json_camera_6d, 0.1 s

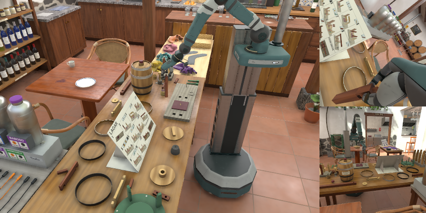R 45 -202 1609, -4 71 70, -98 11 -17, 6, tips 15 32 124, 16 61 125, 6 45 62. Base. Camera 1049, 0 -82 -57
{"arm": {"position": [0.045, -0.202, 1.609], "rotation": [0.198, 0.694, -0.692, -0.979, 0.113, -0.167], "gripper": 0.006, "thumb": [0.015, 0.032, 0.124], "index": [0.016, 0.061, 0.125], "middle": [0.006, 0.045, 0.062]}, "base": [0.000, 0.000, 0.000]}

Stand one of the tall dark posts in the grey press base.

{"arm": {"position": [0.045, -0.203, 1.609], "rotation": [0.195, 0.696, -0.691, -0.980, 0.111, -0.165], "gripper": 0.000, "thumb": [0.016, 0.050, 0.118], "index": [0.018, 0.045, 0.119], "middle": [0.006, 0.045, 0.062]}, "base": [0.026, 0.001, 0.058]}
